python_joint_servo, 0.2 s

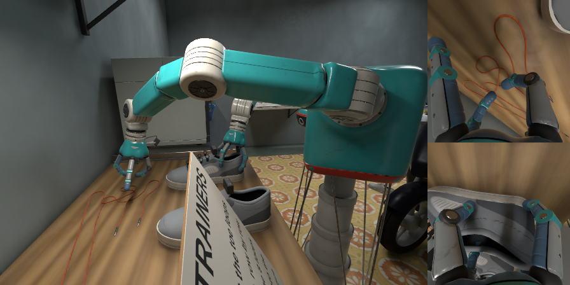R joints 92 8 -83 86 80 -58 -72, 369 172 54, 9 39 -92, -99 16 -3, 91, tips 0 -57 123, 59 0 124, 0 48 123, -54 0 123. L joints 96 52 -116 62 -70 60 -119, 615 396 62, 16 14 -98, -77 -61 -22, 16, tips 0 15 111, 96 0 109, 0 -15 111, -96 0 109. Torso joints 458. Base. Camera 100 817 364, 43 -85 -30, -89 -45 -3
right.servo_j([1.603, 0.135, -1.440, 1.493, 1.394, -1.014, -1.263])
right.gripper.move(0.091)
right.move_thumb(0.000, -0.057, 0.123)
right.move_index(0.059, 0.000, 0.124)
right.move_middle(0.000, 0.048, 0.123)
right.move_ring(-0.054, 0.000, 0.123)
left.servo_j([1.678, 0.916, -2.023, 1.081, -1.221, 1.043, -2.069])
left.gripper.move(0.016)
left.move_thumb(0.000, 0.015, 0.111)
left.move_index(0.096, 0.000, 0.109)
left.move_middle(0.000, -0.015, 0.111)
left.move_ring(-0.096, 0.000, 0.109)
torso.move(0.458)
base.move(0.000, 0.000, 0.000)

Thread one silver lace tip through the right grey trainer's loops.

right.servo_j([1.598, 0.135, -1.438, 1.488, 1.401, -1.011, -1.274])
right.gripper.move(0.077)
right.move_thumb(0.000, -0.019, 0.117)
right.move_index(0.010, -0.005, 0.115)
right.move_middle(0.000, 0.004, 0.108)
right.move_ring(-0.006, -0.005, 0.110)
left.servo_j([1.691, 0.924, -2.021, 1.093, -1.220, 1.057, -2.066])
